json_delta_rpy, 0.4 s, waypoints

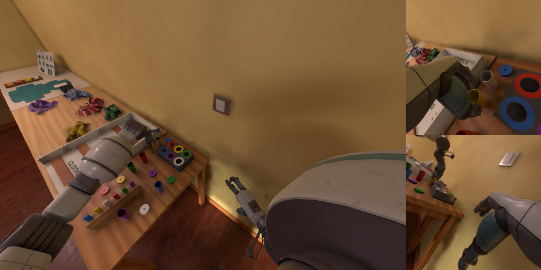R 279 -308 73, 57 -10 -82, 80 -14 58, 119, tips 21 -14 152, 30 130 154, 6 130 154. L 822 -57 84, -1 0 -100, -99 17 1, 46, tips 22 -25 153, 33 -90 155, 9 -92 154. Camera 135 -43 742, 61 -37 -70, -52 -85 0

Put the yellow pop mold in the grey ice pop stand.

{"right": {"position": {"x": -0.1, "y": 0.2, "z": 0.0}, "thumb": {"thumb_x": -0.1, "thumb_y": 0.1, "thumb_z": 0.0}, "index": {"index_x": 0.0, "index_y": -0.1, "index_z": 0.0}, "middle": {"middle_x": 0.0, "middle_y": -0.1, "middle_z": 0.0}}, "left": {"position": {"x": -1.1, "y": -0.5, "z": -11.1}, "rotation": {"roll": -0.1, "pitch": -0.1, "yaw": -0.1}, "grip": 0.30, "thumb": {"thumb_x": 0.0, "thumb_y": -4.0, "thumb_z": 0.0}, "index": {"index_x": 0.0, "index_y": 7.4, "index_z": 0.0}, "middle": {"middle_x": 0.0, "middle_y": 5.1, "middle_z": 0.7}}}
